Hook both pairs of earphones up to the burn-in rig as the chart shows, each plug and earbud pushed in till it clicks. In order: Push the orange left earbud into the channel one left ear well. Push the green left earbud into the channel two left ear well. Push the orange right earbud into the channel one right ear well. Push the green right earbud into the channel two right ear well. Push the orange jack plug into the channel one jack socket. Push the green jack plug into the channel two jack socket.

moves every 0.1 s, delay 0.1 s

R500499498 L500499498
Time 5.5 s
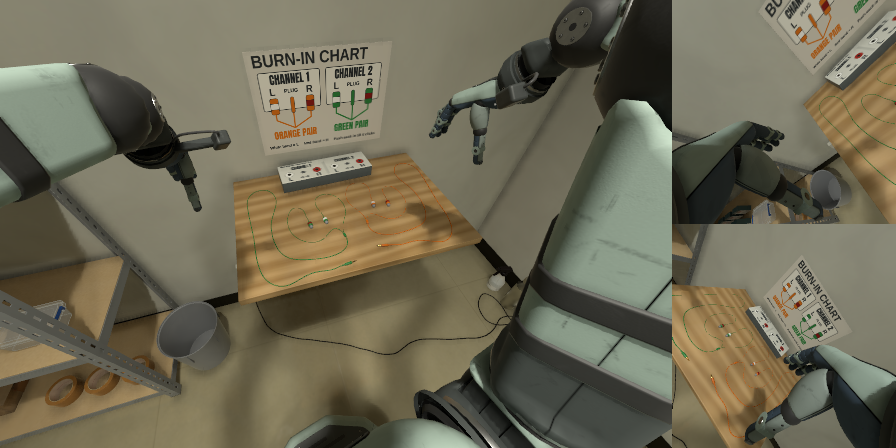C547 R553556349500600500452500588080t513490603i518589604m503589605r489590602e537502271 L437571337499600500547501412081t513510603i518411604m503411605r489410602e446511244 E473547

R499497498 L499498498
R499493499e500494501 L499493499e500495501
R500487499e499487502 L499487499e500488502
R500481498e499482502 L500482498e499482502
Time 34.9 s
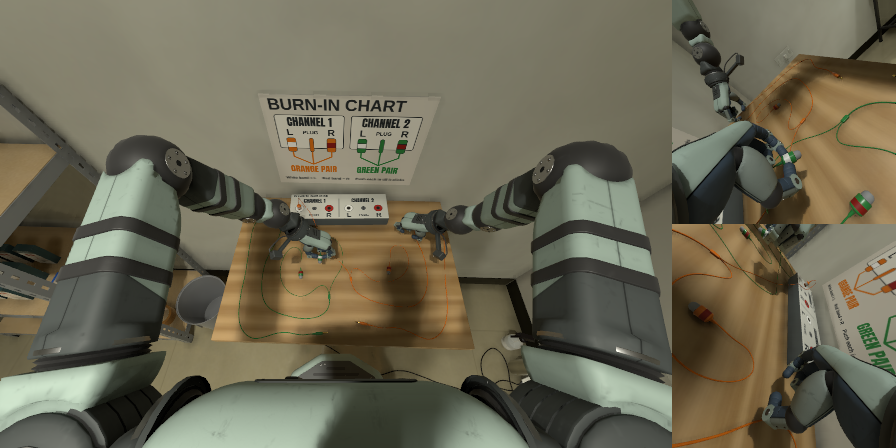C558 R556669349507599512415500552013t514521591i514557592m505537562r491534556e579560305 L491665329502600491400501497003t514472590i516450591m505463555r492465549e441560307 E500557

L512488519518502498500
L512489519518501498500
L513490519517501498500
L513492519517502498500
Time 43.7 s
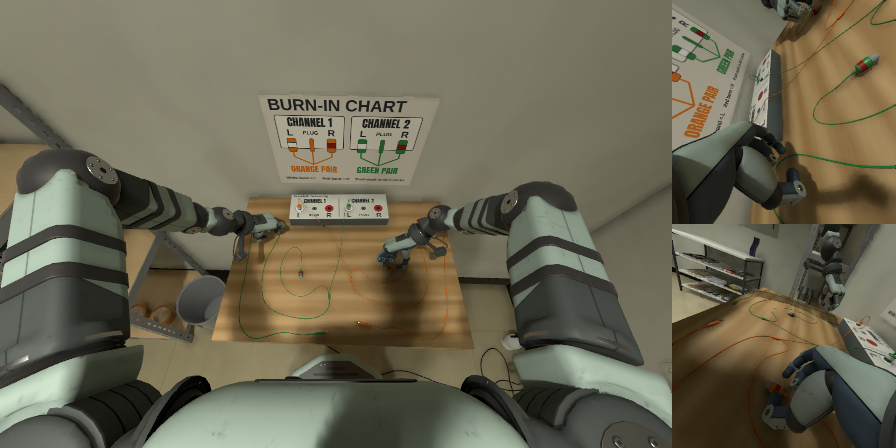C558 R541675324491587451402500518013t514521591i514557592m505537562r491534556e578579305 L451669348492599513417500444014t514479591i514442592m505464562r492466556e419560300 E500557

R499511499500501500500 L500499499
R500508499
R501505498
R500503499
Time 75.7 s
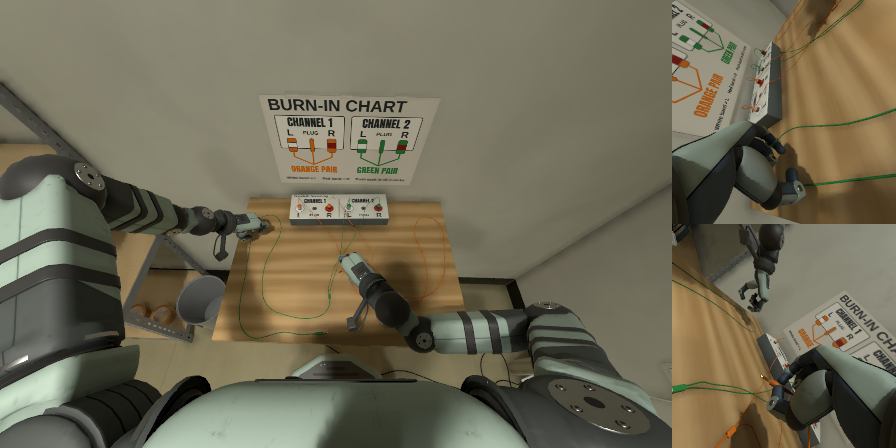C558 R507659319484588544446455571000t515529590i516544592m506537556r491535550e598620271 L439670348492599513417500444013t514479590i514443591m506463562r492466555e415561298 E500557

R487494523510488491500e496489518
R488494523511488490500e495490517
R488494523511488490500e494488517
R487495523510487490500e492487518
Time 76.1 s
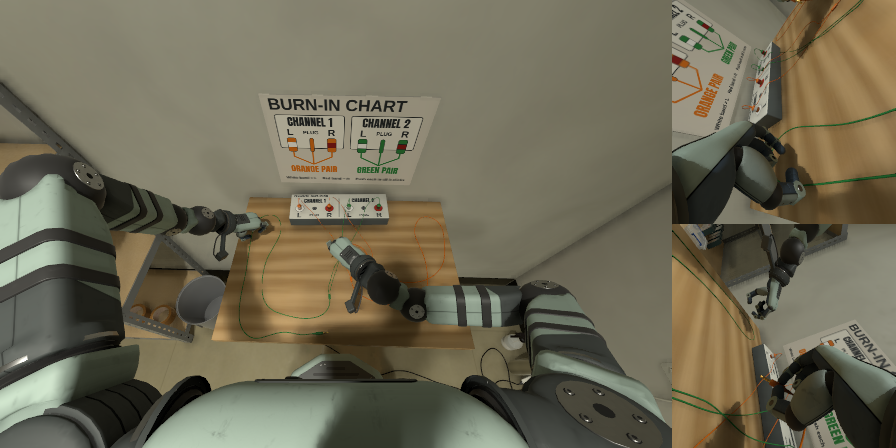C558 R501656330487582555428454552000t515529590i516544592m506537556r491535550e596615279 L439669348492599513417500444013t514479590i514443591m506463562r492466555e415561298 E500557

R487496523510488491500
R488496523510488491500
R488496522510488490500
R488496523511488490500
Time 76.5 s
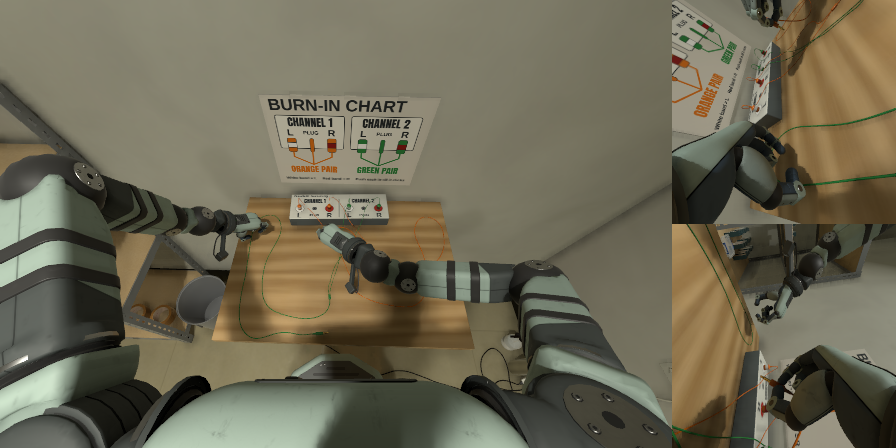C558 R495654341488574566414459530000t515529590i516544592m506537556r491535550e592610287 L439670348492599513417500444013t514479590i514443591m506463562r492466555e415561298 E500557

R488497523511487490500
R488498524510488490500
R488498524510488491500e482481520
R489498523510488491500e479475522
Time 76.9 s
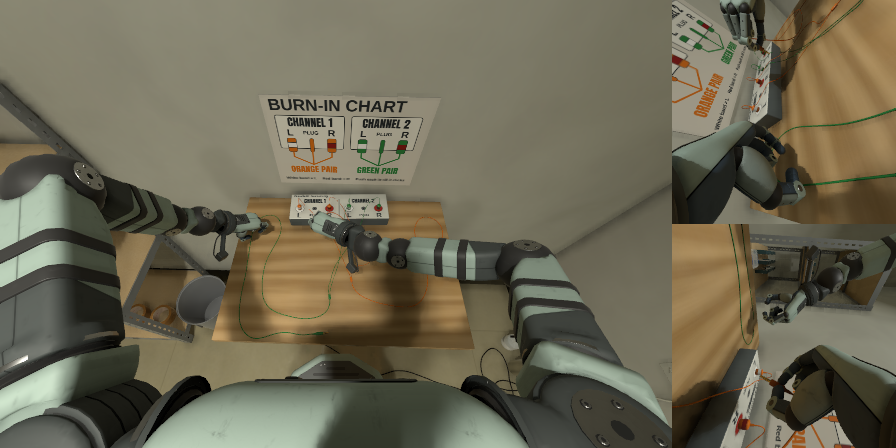C558 R490653352485565575405470508000t515529590i516544592m506537556r491535550e586604294 L439670348492599513417500444013t514479590i514443591m506463562r492466555e415561298 E500557

R490498524511488490500e476474521
R490499524511488490500e474476518
R491501524510488490500e472479515
R492501524509488491500e469483513
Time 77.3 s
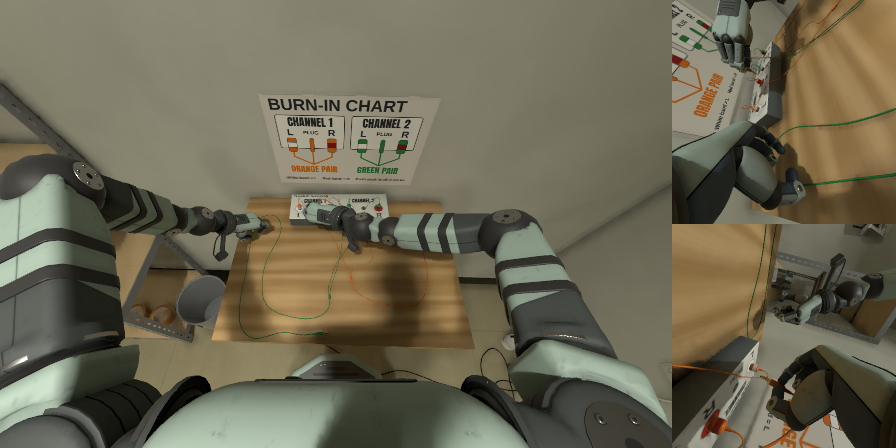C558 R485653363480554581402485486000t515529590i516544592m506537556r491535550e576593303 L439669348492599513417500444013t514479590i514443591m506463562r492466555e415561298 E500557

R494502521507491493500e473490508
R497503517505495496500e478498504
R499502510502498498500e485500502
R500501504e490500501
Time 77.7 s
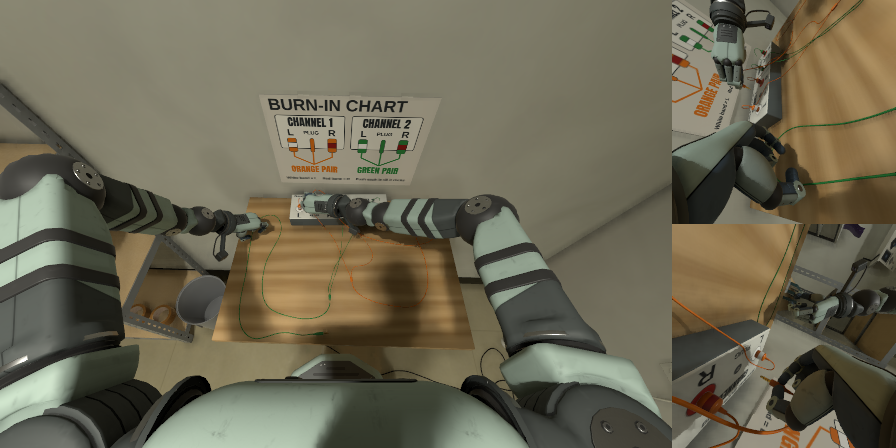C558 R482654372475548584404496473000t515529590i516544592m506537556r491535550e565588306 L439670347492599513417500444013t514479590i514443591m506463562r492466555e415561298 E500557

R501500501e493499501
Re497501500
hold
hold
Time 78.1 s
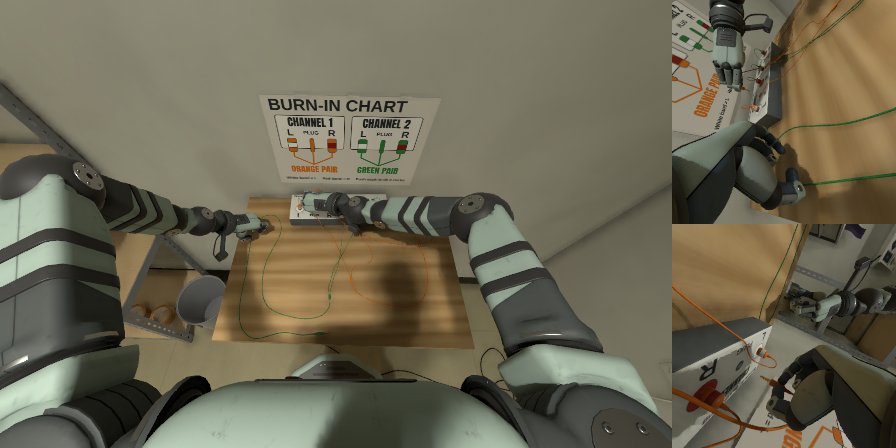C558 R482654373475549584404496473000t515529590i516544592m506537556r491535550e563588307 L439670347492599513417500444013t514479590i514443591m506463562r492466555e415561298 E500557

hold
hold
R502499498
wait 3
R501504498
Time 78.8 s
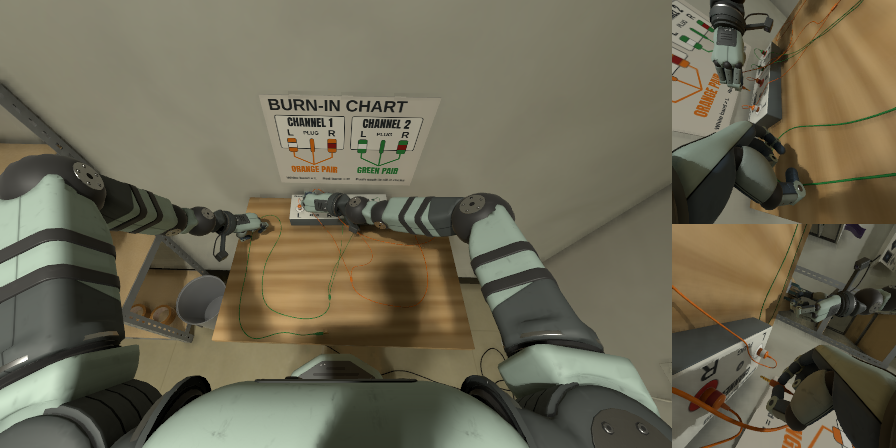C558 R482654373475549584404496473000t515529590i516544592m506537556r491535550e563588307 L439670347492599513417500444013t514479590i514443591m506463562r492466555e415561298 E500557

R502509498500500499500
R502510498
R502509498
R501508498
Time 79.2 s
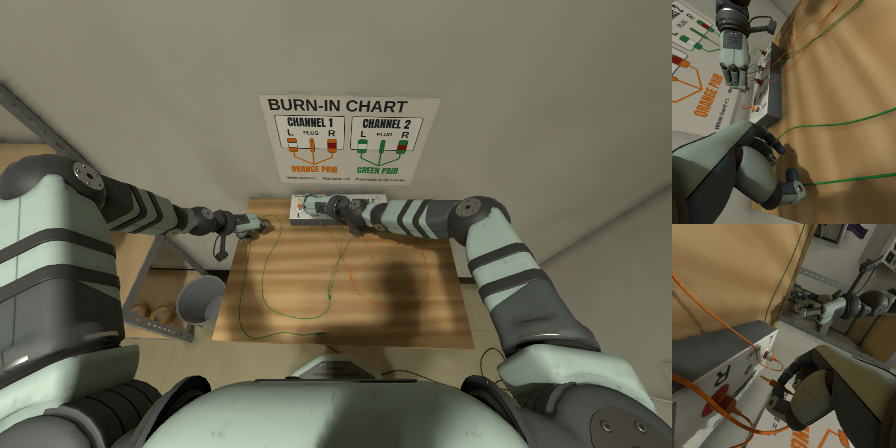C558 R482657373476549584404497473000t515529590i516544592m506537556r491535550e562590306 L439670347492599513417500444013t514479590i514443591m506463562r492466555e415561298 E500557

R501506499
R501503499
R501501499
hold
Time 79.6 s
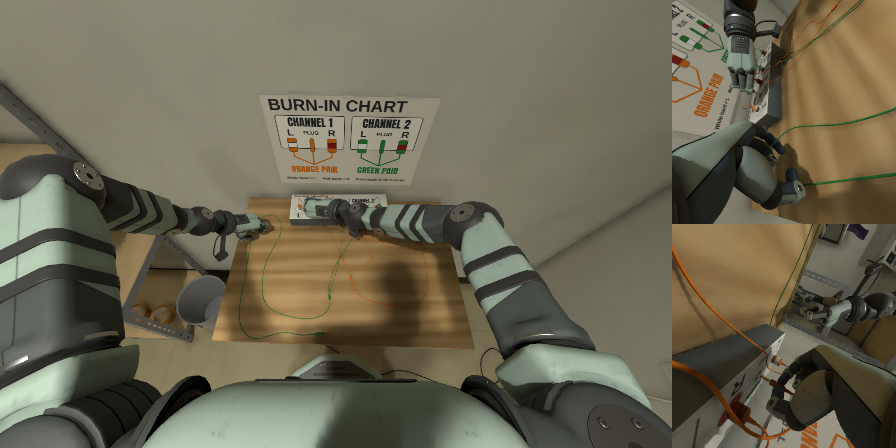C558 R482661373475549584404497473000t515529590i516544592m506537556r491535550e561592306 L439670347492599513417500444013t514479590i514443591m506463562r492466555e415561298 E500557

hold
hold
R501500499
R501501499
R500502498
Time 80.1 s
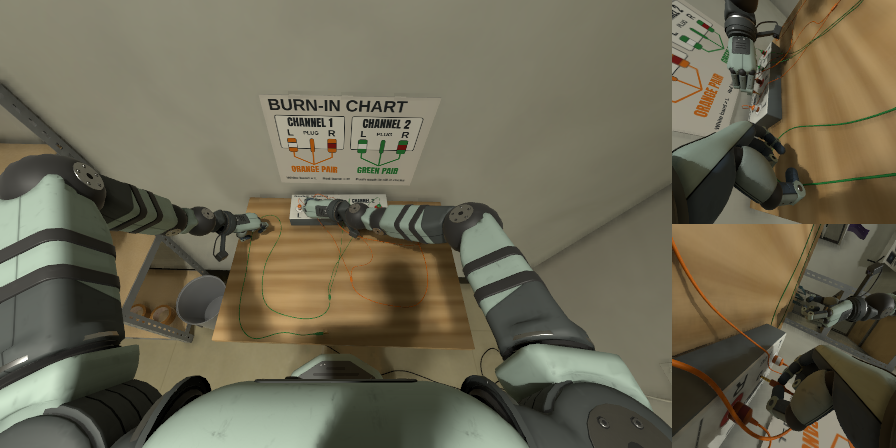C558 R482661373476549584404497473000t515529590i516544592m506537556r491535550e561592306 L439670347492599513417500444013t514479590i514443591m506463562r492466555e415561298 E500557

R500503498
R501504499
R501504499
R501503498
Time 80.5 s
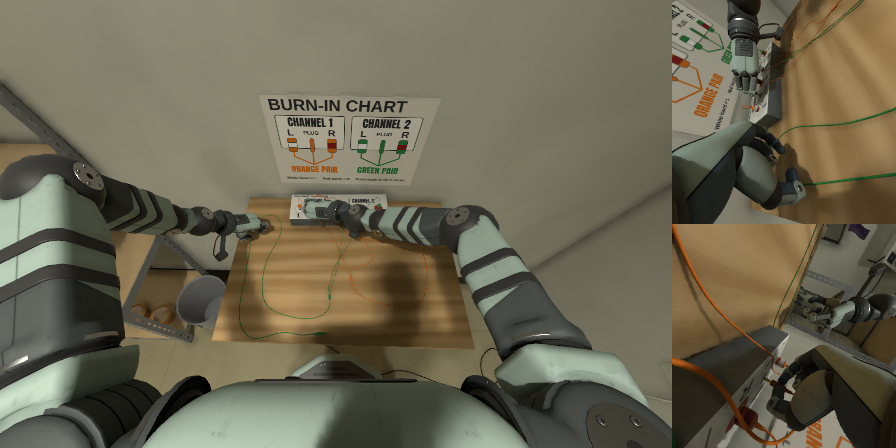C558 R482663373476549584404497473000t515529590i516544592m506537556r491535550e560594305 L439670348492599513417500444013t514479590i514443591m506463562r492466555e415561298 E500557

hold
hold
hold
R501500499t501505499i501496498
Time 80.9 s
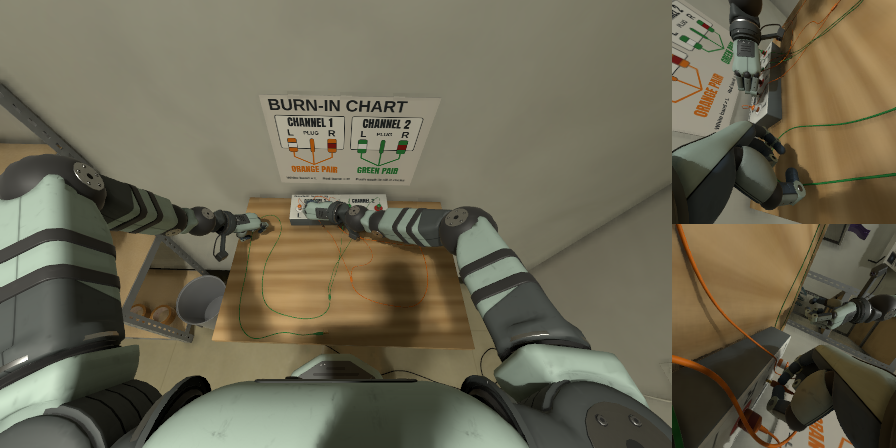C558 R482663373475549584404497473000t515529590i516544592m506537556r491535550e560595305 L439670348492599513417500444013t514479590i514443591m506463562r492466555e415561298 E500557

R501501499t501505498m500501499r500500499
R501503499i501495497m500501498r500501498
R501505499t502506497i501494496e492502499
R501506499t502507497i501493496m500500498r500501498e492503499
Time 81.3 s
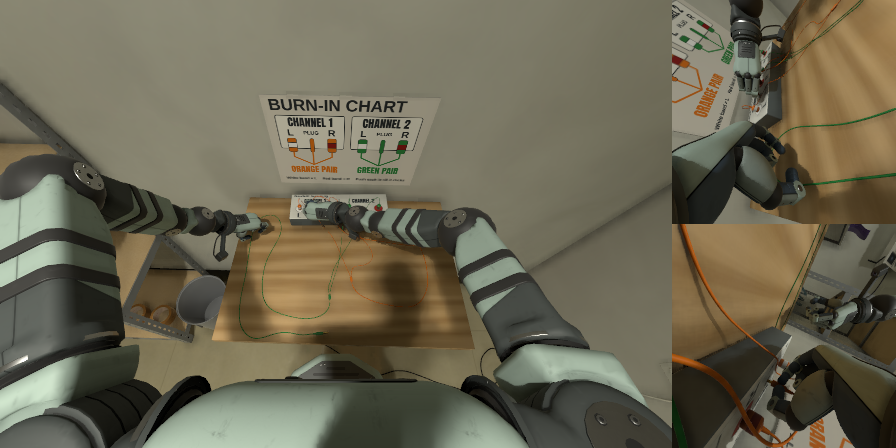C558 R482664373475549584404497473000t515530590i516544592m506538555r491536549e559595305 L439670348492599513417500444013t514479590i514443591m506463562r492466555e415561298 E500557

R501506499t502508496i501492495m500500498
R501507498t502509496i502491495
R501507498499500499500t503510495i501490493
R502506498t502511494
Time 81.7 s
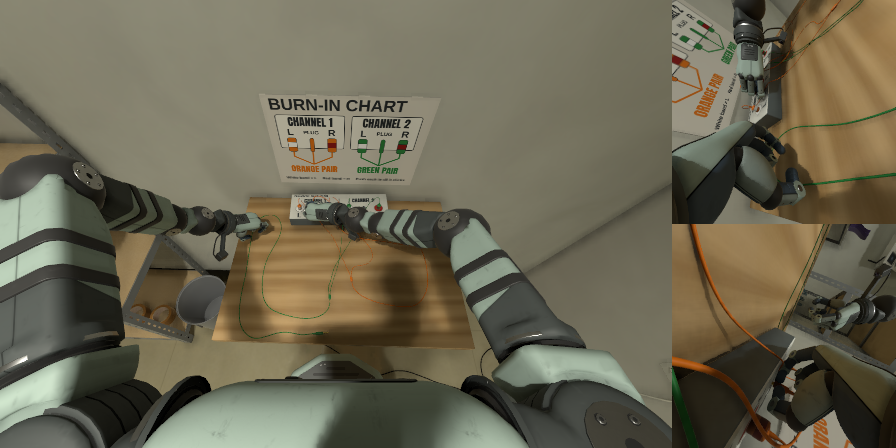C558 R482665373475549584404497473000t514530590i518544592m506538553r491536547e557596305 L439669348492599513417500444013t514479590i514443591m506463562r492466555e415561298 E500557

Ri501490493
R501503498
hold
hold
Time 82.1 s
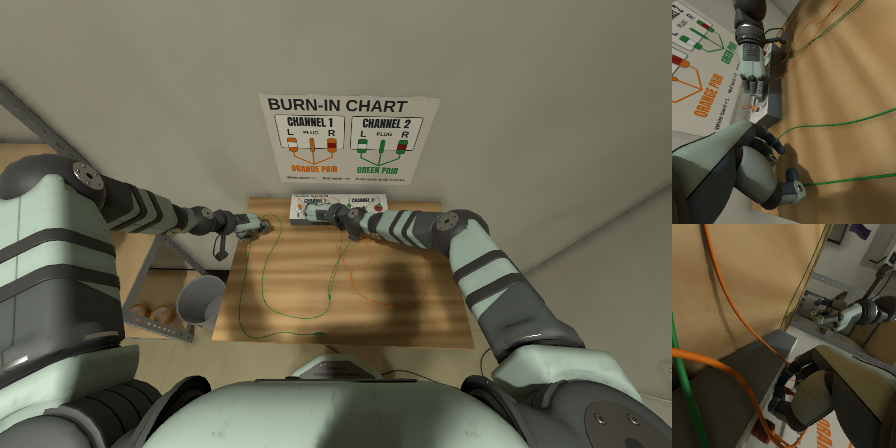C558 R482666373476549584404497473000t514530590i516544592m506538553r491536547e557596305 L439669348492599513417500444013t514479590i514443591m506463562r492466555e415561298 E500557

R501504498
R501505498
hold
hold
R501502498t502511495i502490494
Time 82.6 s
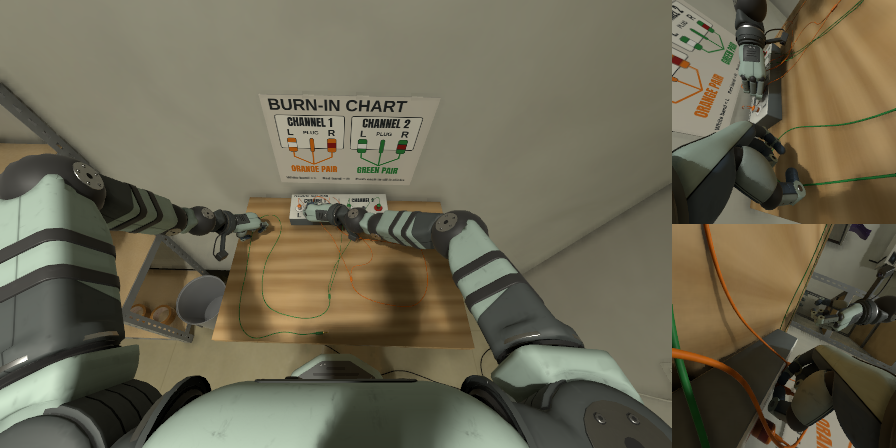C558 R482666373476549584404497473000t514530590i516544592m506538553r491536547e556597305 L439669348492599513417500444013t514479590i514443591m506463562r492466555e415561299 E500557

R501500498t502507497i501495496m500500502r500499502
Rt501499500i499504499m500499506r500499504
Rt501494502i499511500m500499508r500497506
Rt501492502i498512500m500500505r500498506
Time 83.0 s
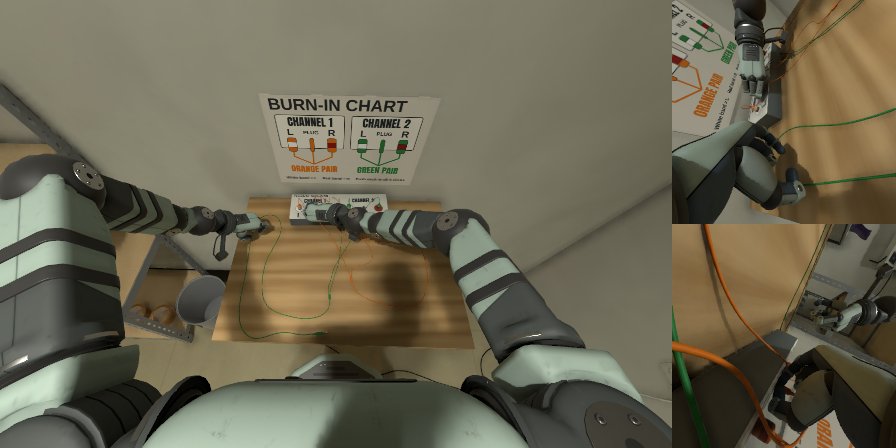C558 R482666373476550583404498473000t514530590i516545591m506537555r491535549e557596305 L439669348492599513417500444013t514479590i514443591m506463562r492466555e415561298 E500557

R501499498t501492502i499510501m500500502r500499505
R502499497t501494500i499504500m500500502
R503499495t501496499i500501500
R504498490i500499500
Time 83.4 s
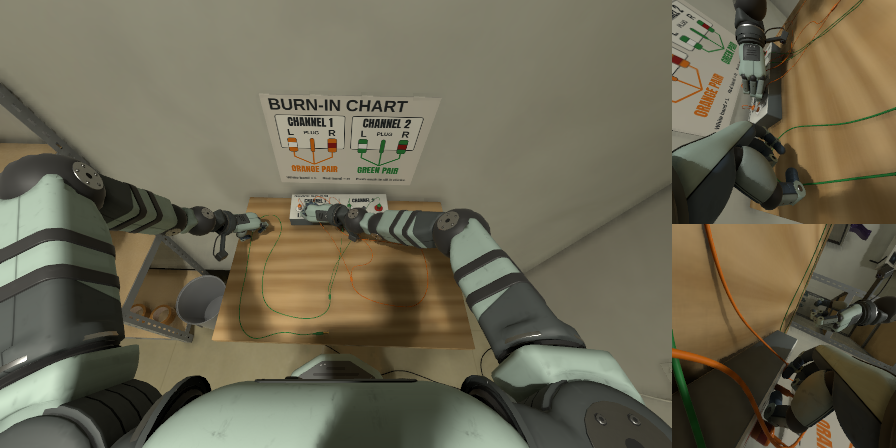C558 R482666372476550583404498473012t514522591i514557592m506537560r491533555e557596305 L439669348492599513417500444013t514479590i514443591m506463562r492466555e415561298 E500557

R506495486
R507491481501500499500t501500500
R506487479t500502500
R505482481
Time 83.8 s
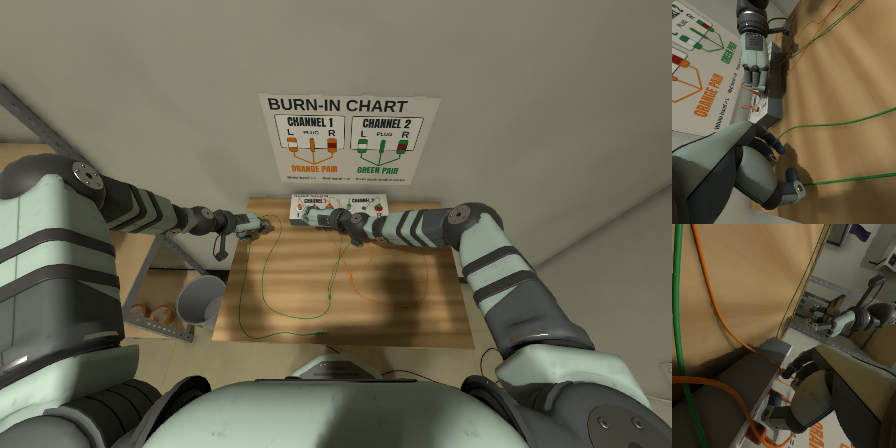C558 R484665366476550584404499473013t515520590i514556592m506536562r491534556e562591306 L439669347492599513417500444013t514479590i514443591m506463562r492466555e415561298 E500557

R504479486t500502500e514483502
R503481492500500499500e511486501
R502485496t500501500
R501491498
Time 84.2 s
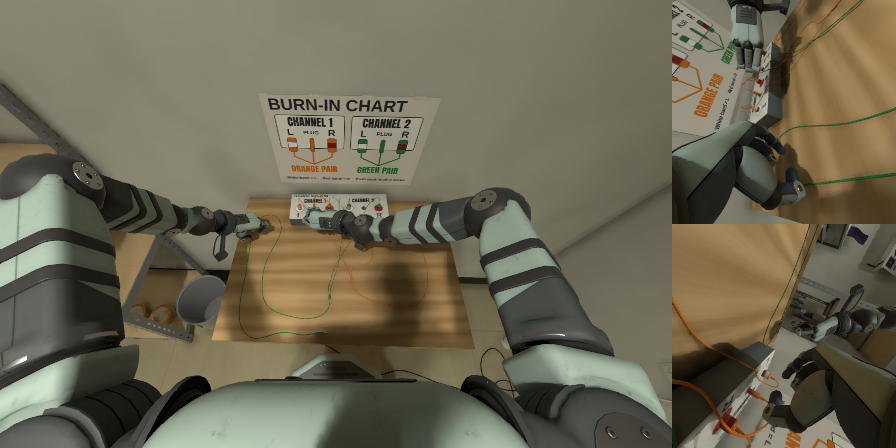C558 R486657361477549584404500474011t515523590i514556592m506536562r491534556e568584307 L439669347492599513417500444013t514479590i514443591m506463562r492466555e415561298 E500557

R501495499
hold
hold
hold
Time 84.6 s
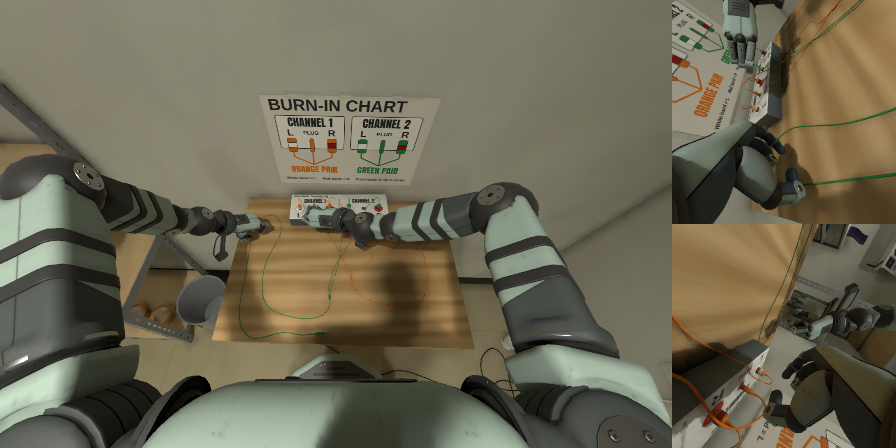C558 R486655360477550584404500474010t515523590i514556592m506536562r491534556e569582307 L439670347492599513417500444013t514479590i514443591m506463562r492466555e415561298 E500557

R506496493498502500500 L505498492499497498500
R514493487495505501500 L511497484498494496500t501497499i501503499m500500499
R527494485491508502500 L517495477498490494500t501499500i500501500m499500500
R537497486488510502500 L522494471497487493500t500498500i500501500
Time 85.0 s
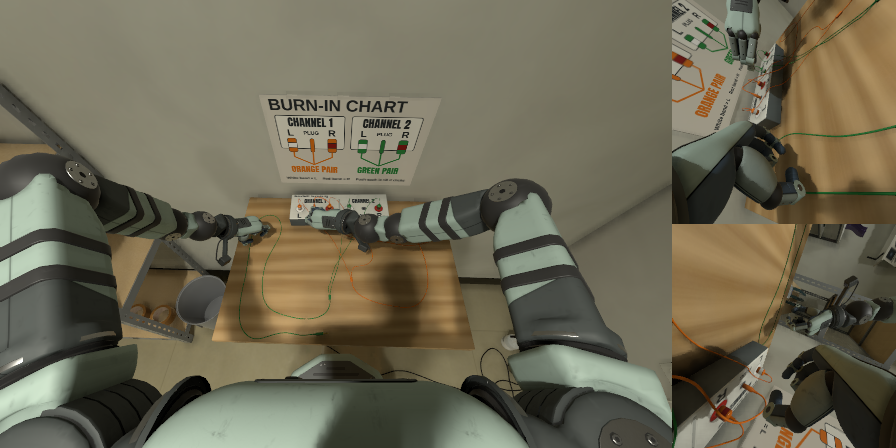C558 R491653357481554582402498479010t515523590i514556592m506536562r491534556e572579307 L442669343495599510421503439011t514477590i515444591m506463562r492466555e414560297 E500557

R542501489487511502500 L524495468496486492500t500496499i500504499m500500499r500500499
R543504492486511502500e529494490 L523496468496486491500t500501500i500501500m500500501r500500501
R543506494486511502500e529496488 L523497468495486491500t500501501i500499501
R542506495487511503500 L523497468495486491500t500502501m500500501r500500501
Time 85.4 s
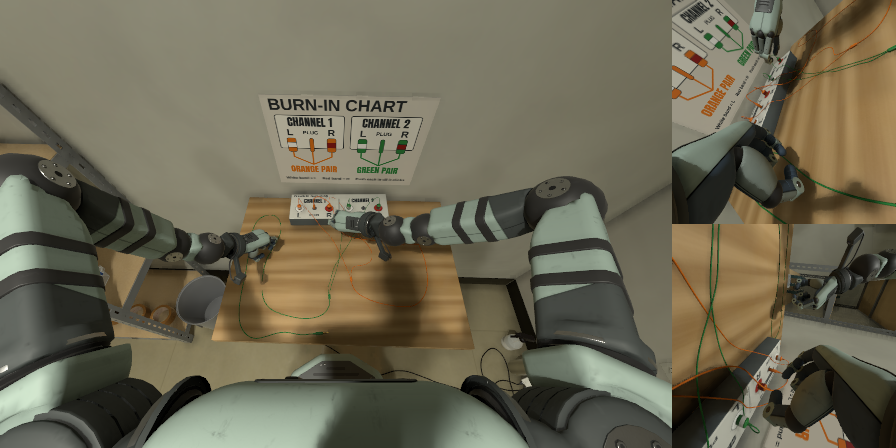C558 R509655353492570571400492496010t515523590i514556592m506536562r491534556e584574304 L452667330506600505437508423009t514476590i515446591m505464562r492466555e410558295 E500557

R542507496487511503500 L523497468496486491500
R543508496487511502500 L523498468496486491500
R543508497487511502500 L524499468496486491500
R542509497486511502500 L524500468496486491500
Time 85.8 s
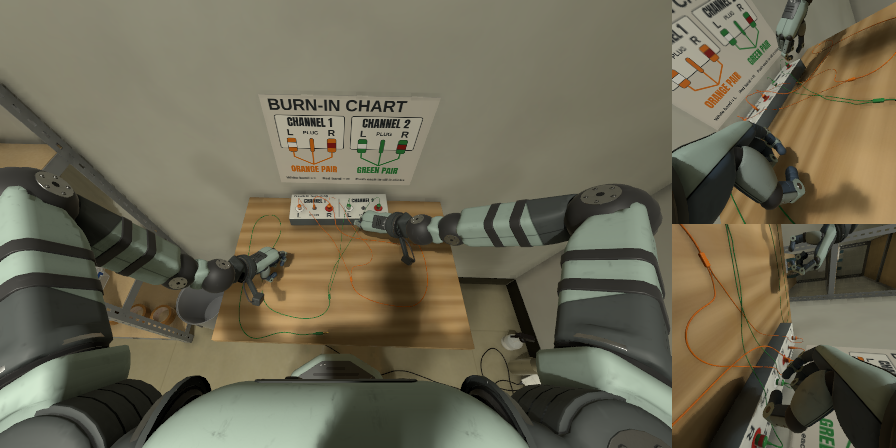C558 R528659351500582557402490515010t515523590i514556592m506536562r491534556e596571298 L463666316520598501456510411011t514477590i515444592m505464563r492466556e407562294 E500557

R542510498486511502500e517499488 L524500468496486491500
R542510498487511502500e516500488 L524500468496486491500
R542509498487511502500e513500490 L523501468496486491500
R542509498487510502500e511500491 L523502468496486491500
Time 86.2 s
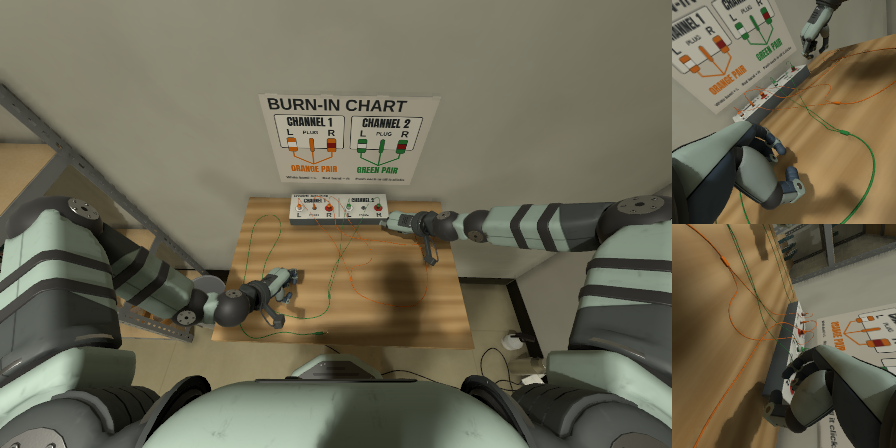C558 R547664351505592538406492533010t515523590i514556592m506536562r491534556e604570292 L475666302533595501478508403011t514477590i515444592m505464563r492466556e405575293 E500557

R542510499486511502500e508501493 L523503468497486491500
R539510499487511502500e505502496 L522504468497487491500
R528507499491507501500e503503497 L517506472497488493500e509568464
R517504499495504500500 L514506476498490494500e500558450
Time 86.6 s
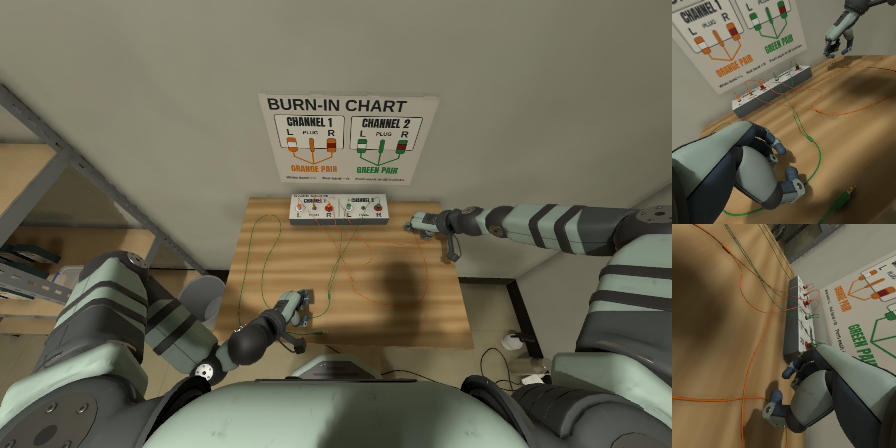C558 R564668350507598518413497549010t515523590i514556592m506536562r491534556e608571288 L485668289545589502498504400011t514477590i515444592m505464563r492466556e408603286 E500557

R511502499496503500500 L511506479498491495500e494548440
R507501498497502500500 L508507479499494497500e497537443
L507509479e502526456
L507508483500499499500e503516471
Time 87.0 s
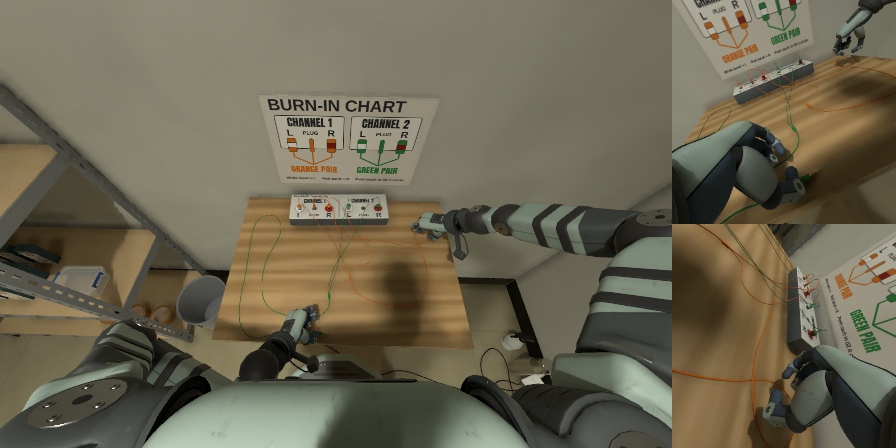C558 R569670350507599512415500552010t515523590i514556592m506536562r491534556e608572288 L490671281549587505509501400011t514477590i515444592m505464563r492466556e408625263 E500557

L504506489e501508483
L501504494e500503492
hold
hold
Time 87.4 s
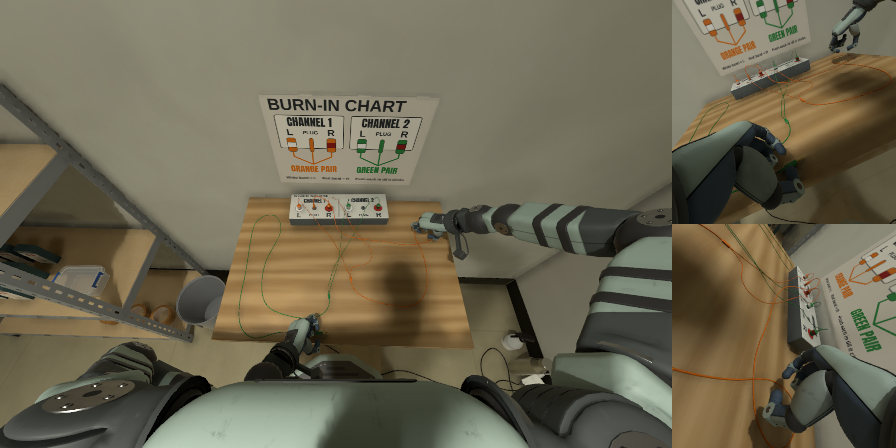C558 R569670350507599512415500552010t515523590i514556592m506536562r491534556e608571288 L491673277550587505510500401011t514477590i515444592m505464563r492466556e409630254 E500557

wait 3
R499499500
R498499500 L499499499
hold
L499500499
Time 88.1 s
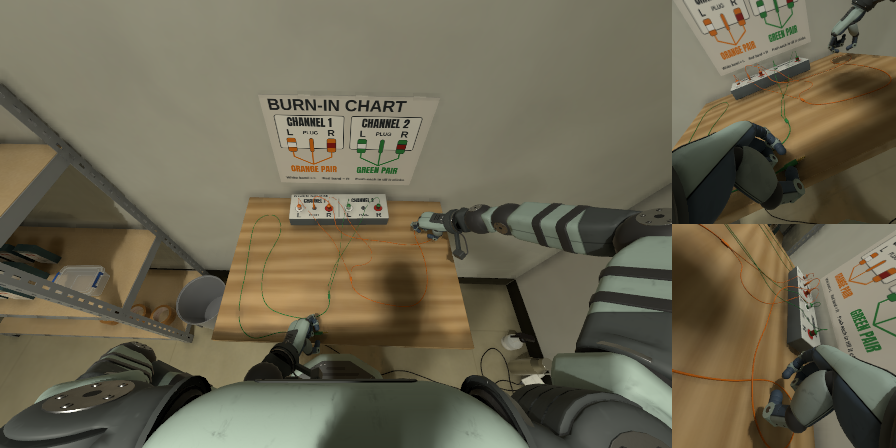C558 R569670350507599512415500552010t515523590i514556592m506536562r491534556e608571288 L491673277550587505510500400011t514477590i515444592m505464563r492466556e409630253 E500557

hold
hold
L499502504
L498505508e493494504
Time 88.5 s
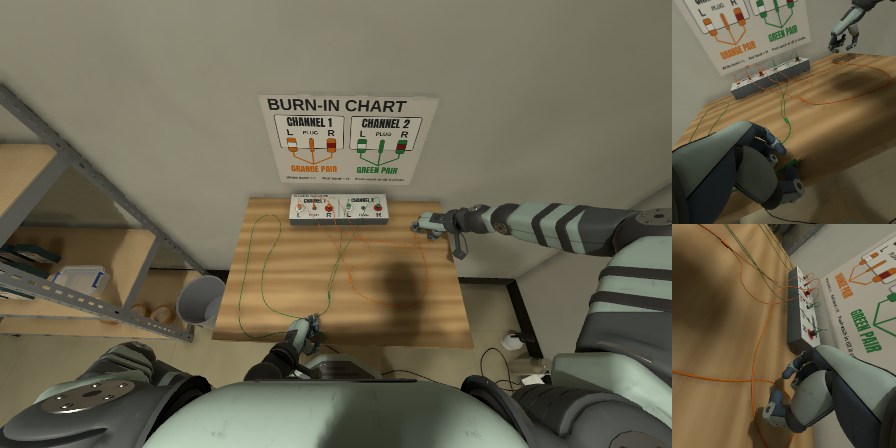C558 R568670350507599512415500552010t515523590i514556592m506536562r491534556e608571288 L491674277550587505510500400011t514477590i515444592m505464563r492466556e409629254 E500557

L497509507e493495500
L498511503e495497499
L499510500e498498500
L499508499
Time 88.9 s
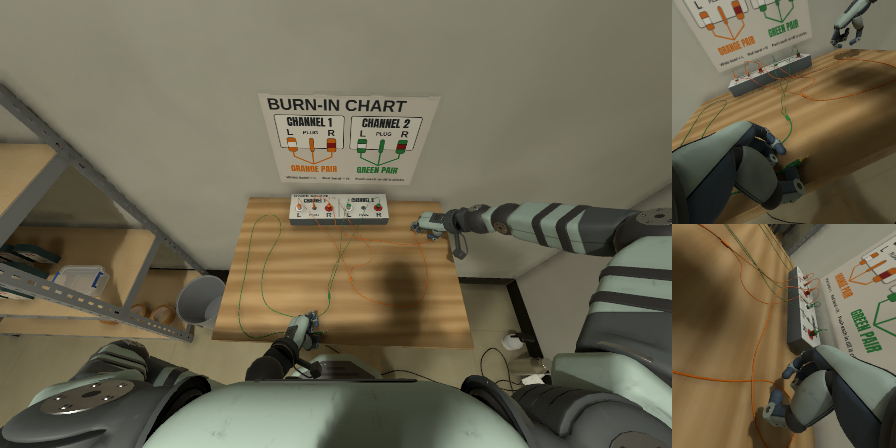C558 R569669350507599512415500552010t515523590i514556592m506536562r491534556e608571288 L491678280550587505510500400011t514477590i515444592m505464563r492466556e407628254 E500557

L499506499
L500504500
hold
hold
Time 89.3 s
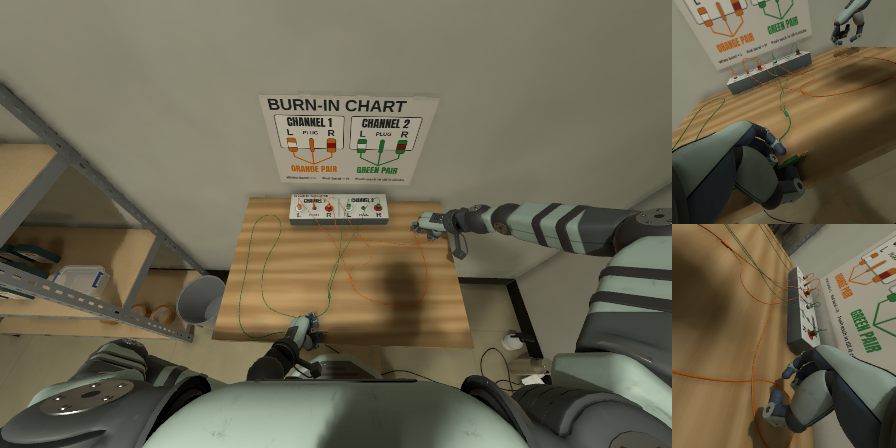C558 R569669350507599512415500552010t515523590i514556592m506536562r491534556e608571289 L491680280550586505510500401011t515477590i515444591m505464563r492466556e406627255 E500557

Lt500499500i500501500
Lt500495500i500505500
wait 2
Li500504501
Li500504501
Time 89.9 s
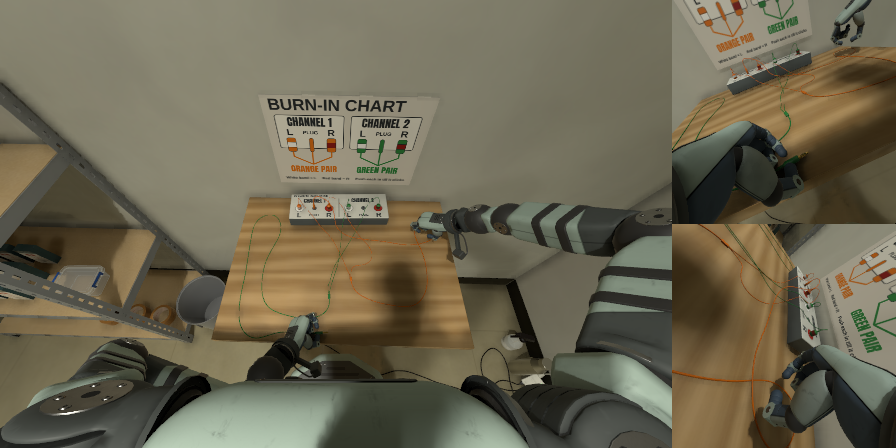C558 R568670350507599512415500552010t515523590i514556592m506536562r491534556e608571288 L491680280550587505510500401005t515473590i515448591m505464562r492466556e406627255 E500557

Lt499499500i500504500
Lt499498500i500505500
Lt499497500
Lt499497500i500504500
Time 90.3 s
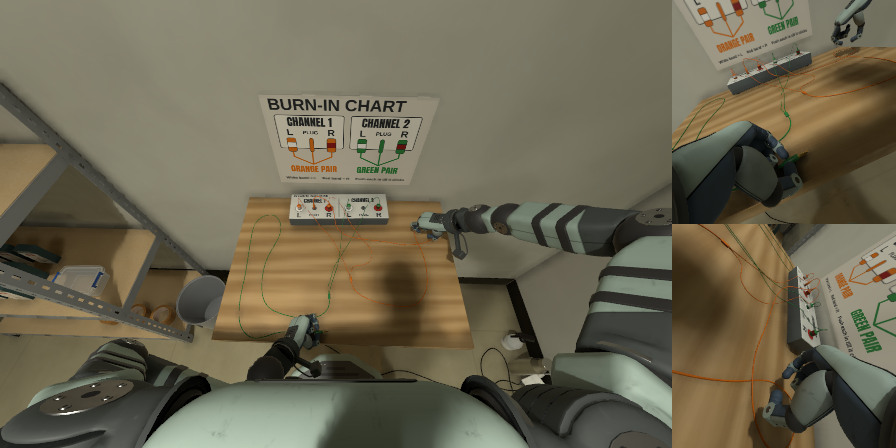C558 R568670350507599512415500552010t515523590i514556592m506536562r491534556e608571288 L491680280550587506510501401001t515472590i515453591m505464562r492466556e406627255 E500557

Lt500499500i500500501
Li500502499m500500499r500500499
L499501498t500497498i501504497m500500497r500500497
L499499498
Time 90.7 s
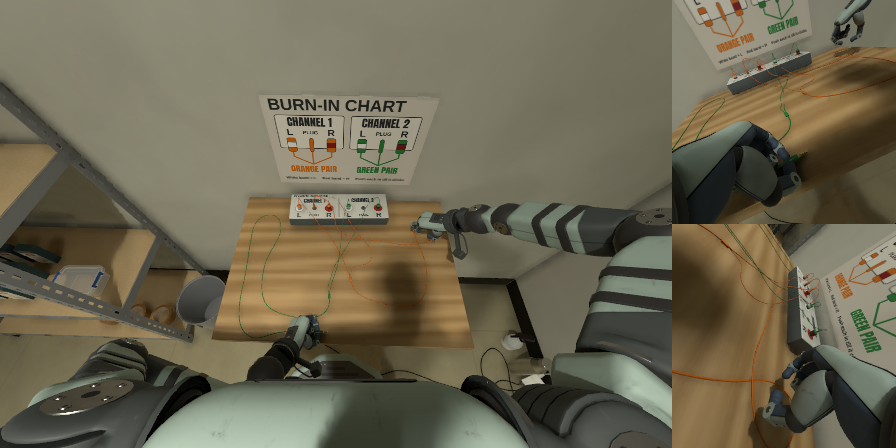C558 R569669350507599512415500552010t515523590i514556592m506536562r491534556e608571288 L491680280550586505510500401000t515470590i516454592m505464562r492466556e406627255 E500557

L499497498t500496498i501504498m500500497
L500494499t500497499i500502499m500500497r500500498
L500492499501501501500t500498500i500501500r500500498
L500489501503503503500m500500498e499501494
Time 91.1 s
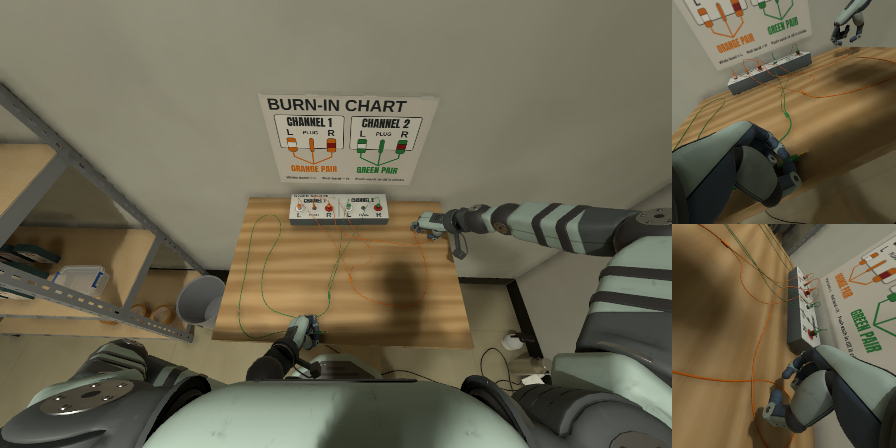C558 R568669350507599512415500552010t515523590i514556592m506536562r491534556e608571288 L490679280550587505510500400000t515470590i516455591m505464558r492466553e406627254 E500557

L500488503506506505500i500502500r500499499e498502489
L500488504507507506500e498502489
L499490505507507506500e498501491
L499494503505505504500e498500496
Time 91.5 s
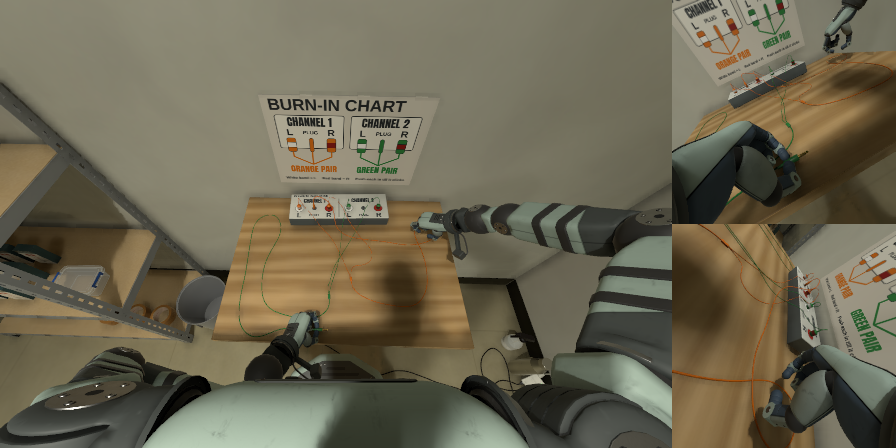C558 R568670350507599512415500552010t515523590i514556592m506536562r491534556e608571288 L490674281544589508502508400000t515470590i516455592m505464557r492466551e406628251 E500557

Le500500499
hold
hold
L502493505503503502500
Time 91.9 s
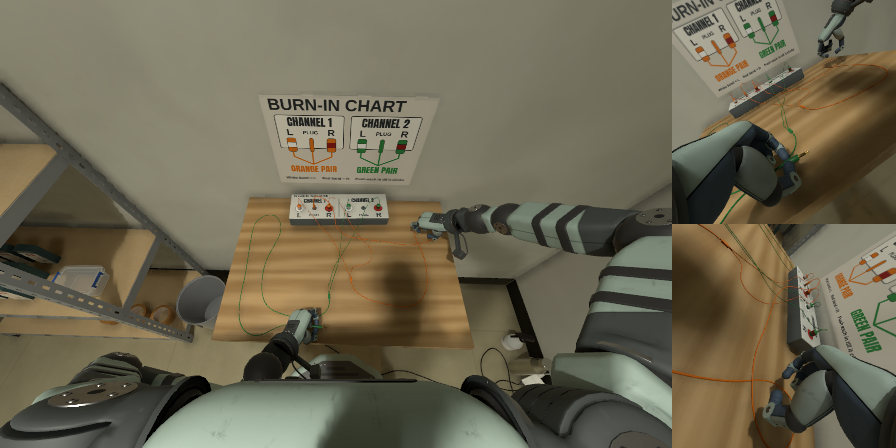C558 R568670350507599512415500552010t515523590i514556592m506536562r491534556e608571288 L490673282541591510497512401000t515470590i516455592m505464557r492465551e405628249 E500557

L503487512506507505500
L505484518509509508500
L508485521511510509500
L510486523511511509500
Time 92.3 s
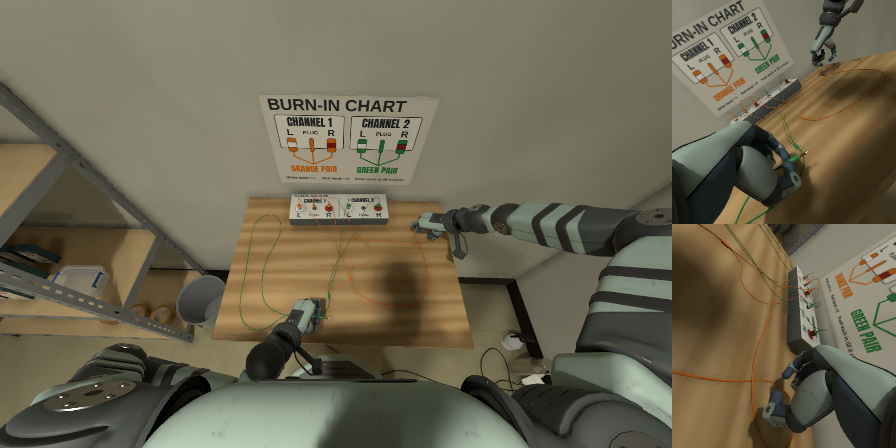C558 R569669350507599512415500552010t515523590i514556592m506536562r491534556e608571288 L492667289534593515485522403000t515470590i516455592m505464557r492465551e406628253 E500557

L510488524511512508500
L510489525510511508500
R499499499 L511490525510511509500e502490521
L512491524511511509500
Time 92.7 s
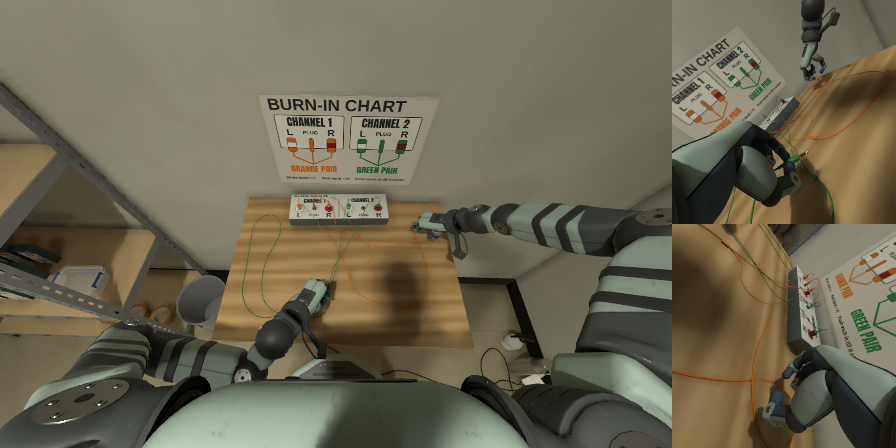C558 R568670350507599512415500552010t515523590i514556592m506536562r491534556e608571288 L496662300525593525466533412000t515470590i516455592m505464557r492465551e408625262 E500557

L511492524511511509500
L511492525511512508500
L512492525511512508500
L512493524510511508500
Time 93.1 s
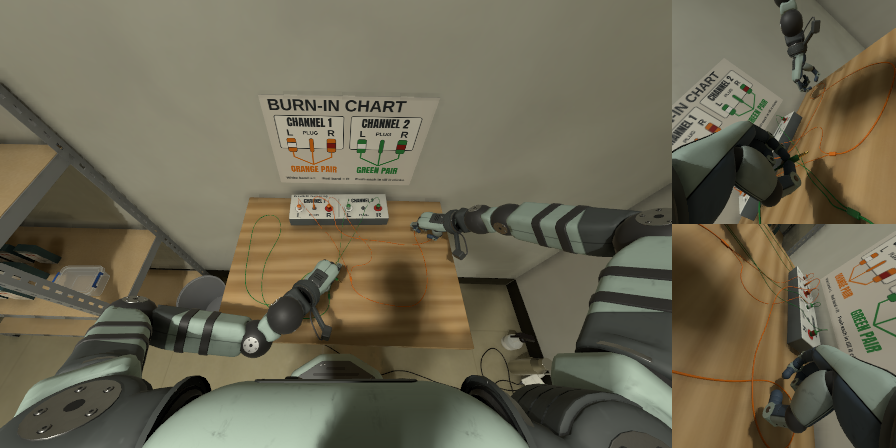C558 R568670350507599512415500552010t515523590i514556592m506536562r491534556e608571288 L501659313517591537446541426000t515470590i516455592m505464557r492465551e409620272 E500557

L512493524510511509500e505487518
L511494525511511509500
L511494525511511508500
L512495524511512508500
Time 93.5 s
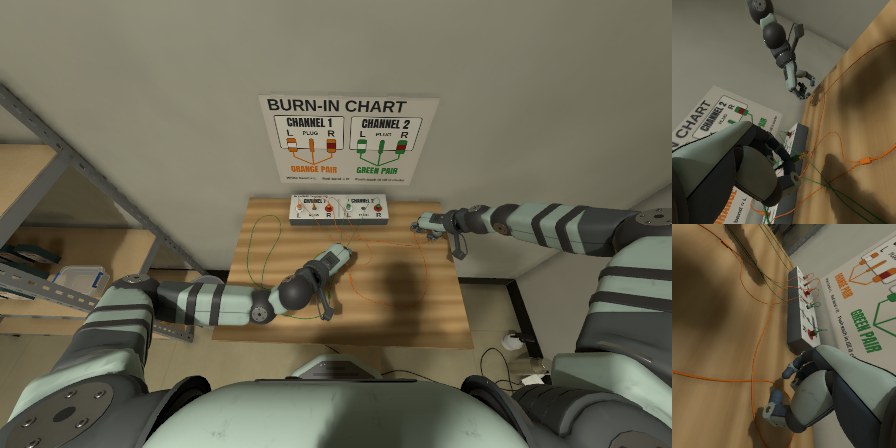C558 R568670350507599512415500552010t515523590i514556592m506536562r491534556e608572288 L506657324512586549429542444000t515470590i516455592m505464557r492465551e411614280 E500557

L511495525511512509500
L511495525510511509500e510489515
L511495525510511508500
L511496525511511508500
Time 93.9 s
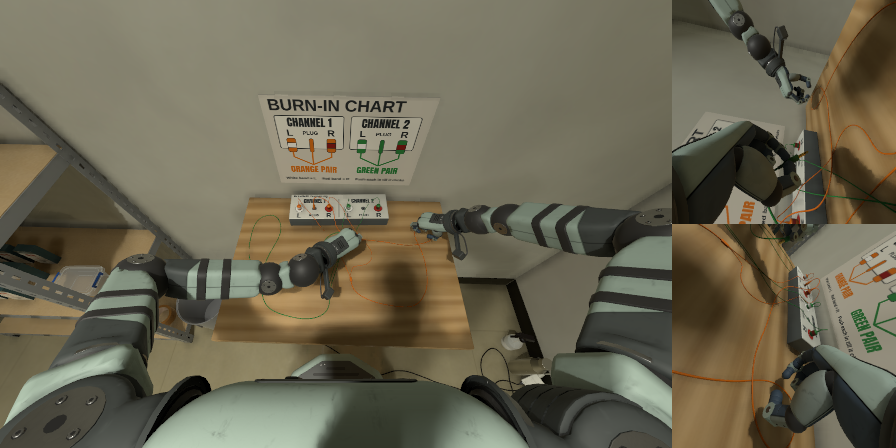C558 R568670350507599512415500552010t515523590i514556592m506536562r491534556e608571288 L511655336510579561415539464000t515470590i516455592m505464557r492465551e415609287 E500557

L511497526511511509500
L511497525511511509500
L511497525511511508500
L510498525511512508500
